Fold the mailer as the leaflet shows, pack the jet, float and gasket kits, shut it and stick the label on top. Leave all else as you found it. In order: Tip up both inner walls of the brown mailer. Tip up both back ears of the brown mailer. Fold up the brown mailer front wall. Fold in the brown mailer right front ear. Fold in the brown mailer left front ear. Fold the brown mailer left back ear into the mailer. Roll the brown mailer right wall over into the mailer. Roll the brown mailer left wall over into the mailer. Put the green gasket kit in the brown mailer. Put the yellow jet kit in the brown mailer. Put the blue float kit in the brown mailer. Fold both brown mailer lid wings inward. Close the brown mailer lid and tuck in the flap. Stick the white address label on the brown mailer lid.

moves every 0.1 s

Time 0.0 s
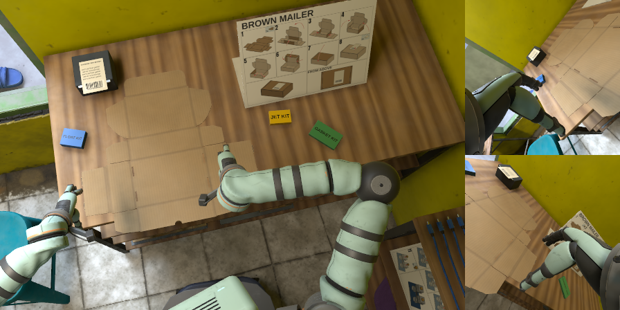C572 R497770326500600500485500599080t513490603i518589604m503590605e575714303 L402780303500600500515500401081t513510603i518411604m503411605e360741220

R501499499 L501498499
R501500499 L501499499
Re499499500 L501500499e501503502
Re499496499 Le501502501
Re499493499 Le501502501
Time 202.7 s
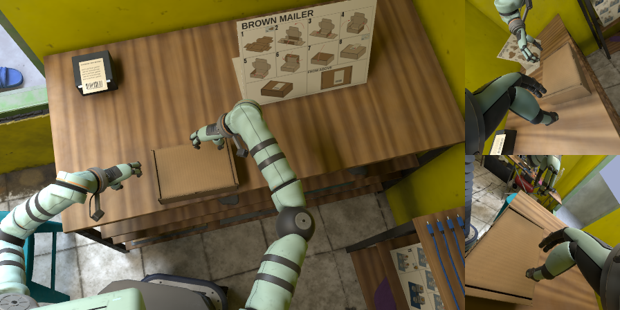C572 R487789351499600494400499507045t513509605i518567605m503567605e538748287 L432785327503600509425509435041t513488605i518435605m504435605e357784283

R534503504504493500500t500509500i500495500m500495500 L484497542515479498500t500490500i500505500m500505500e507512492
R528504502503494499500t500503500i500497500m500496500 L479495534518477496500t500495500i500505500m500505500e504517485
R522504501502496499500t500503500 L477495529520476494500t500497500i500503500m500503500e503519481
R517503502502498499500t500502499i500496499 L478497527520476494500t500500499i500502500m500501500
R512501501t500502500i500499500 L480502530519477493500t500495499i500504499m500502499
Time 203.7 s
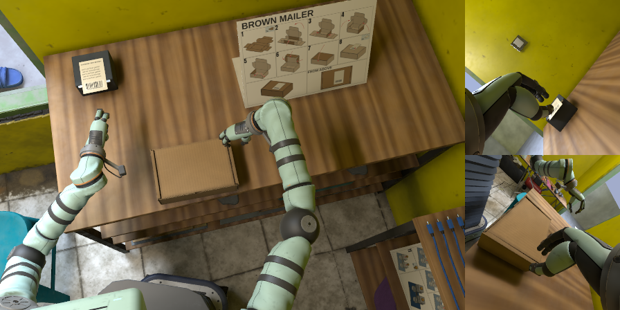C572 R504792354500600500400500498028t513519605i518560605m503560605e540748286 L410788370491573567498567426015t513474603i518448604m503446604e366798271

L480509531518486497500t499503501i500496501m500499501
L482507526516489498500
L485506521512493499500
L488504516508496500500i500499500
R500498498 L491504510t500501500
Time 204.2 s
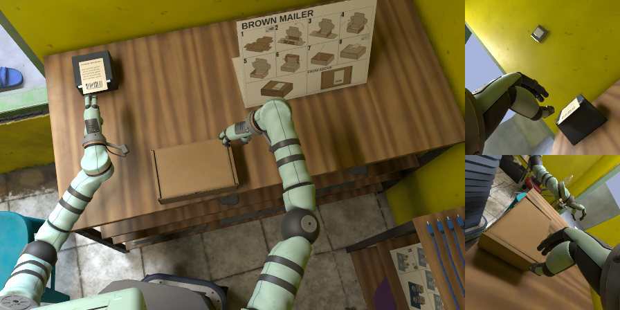C572 R504792354500600500400500498028t513519605i518560605m503560605e540748286 L400792384480555581512583446020t512476604i518444605m503445605e373799273

L495504505
hold
L500499499
hold
hold
L499513505
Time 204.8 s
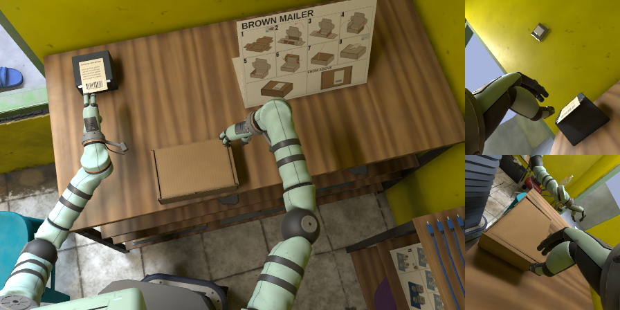C572 R504792354500600500400500498028t513519605i518560605m503560605e540748286 L399795386480555581512584447020t512477604i518444605m503445605e373798273

L497527513
R500499499 L494528523500500499500e509489519
L493522531e511482528
L493511529500500500500
L494502521
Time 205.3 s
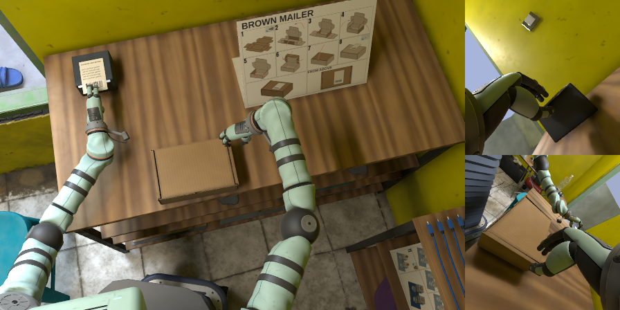C572 R504792354500600500400500498028t513519605i518560605m503560605e540748286 L396807400480554582513584447020t512477604i518444605m503445605e378792283

L496497511
hold
hold
Lt500498500i500502500m500503500
Lt500496500i500504500m500505500
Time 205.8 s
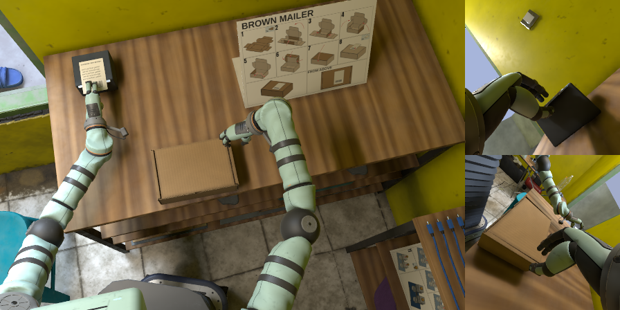C572 R504792354500600500400500498028t513519605i518560605m503560605e540748286 L395806402480555581513584447019t512476604i518445605m503446605e379790286

Lt500496500i500504500m500505500
Lt500496500i500505500m500505500
Lt500496500i500505500m500505500
Li500505500m500505500
Lt500496500i500505500m500505500
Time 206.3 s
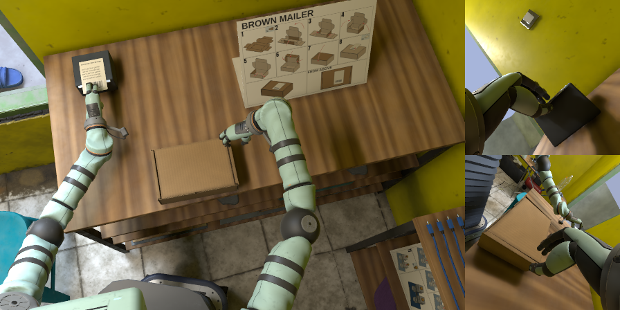C572 R504792354500600500400500498028t513519605i518560605m503560605e540748286 L395806402480555581513584447006t513471604i518452605m503453606e379790286

Lt500496500i500505500m500505500
Lt500496500i500505500m500503500
Lt500499500i500503500m500502499
Lt501494498i500503498m500503498
Lt501489496i499506497m500505497
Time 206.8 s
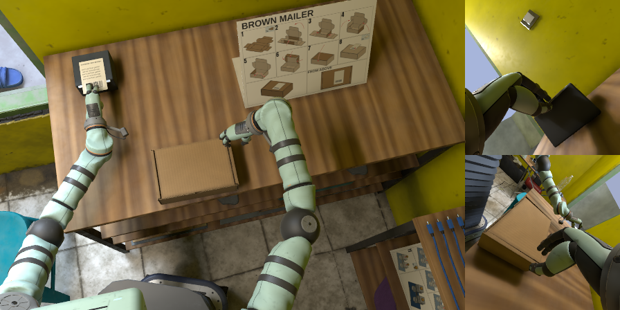C572 R505792354500600500400500498028t513519605i518560605m503560605e540748286 L395806402480554581513584447002t513469605i518456605m503455606e379790286

Lt501487495i499507496m500506497
hold
hold
hold
Lt502490496
Lm501507496
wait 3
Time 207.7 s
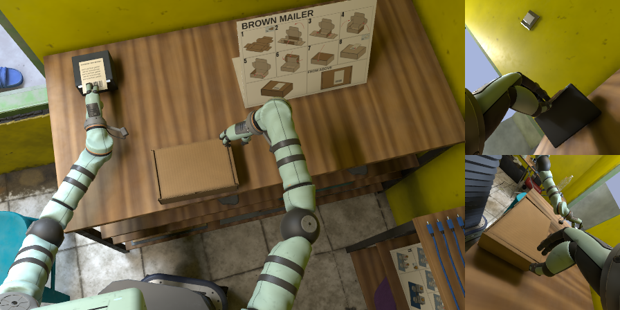C572 R505792354500600500400500498028t513519605i518560605m503560605e540748286 L395806402480554582512584447000t513467603i517456605m503455605e379790286

L500498499
L500495499
L500492499
L499487500
L499481500
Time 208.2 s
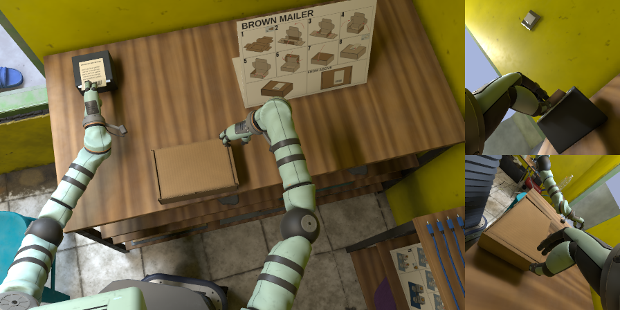C572 R504792354500600500400500498028t513519605i518560605m503560605e540748286 L395802403480555581513584447000t513466603i517457604m503457604e378790286

L500475499
L501470497
L501467492t500492497m501503499
L502466487
L504469482e492503495
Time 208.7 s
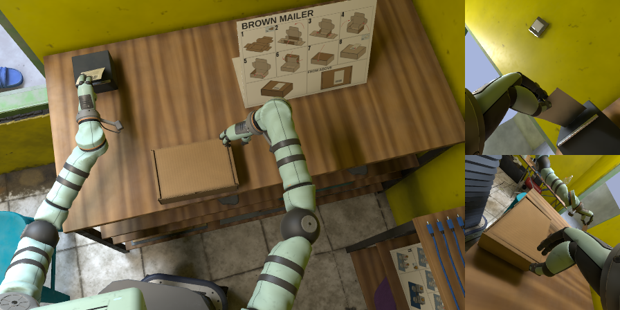C572 R505792354500600500400500498028t513519605i518560605m503560605e540748286 L396786399480555581513584447000t513466603i517457604m504457605e375790285

L504475480e493503494
L502485487
hold
L500498499
hold
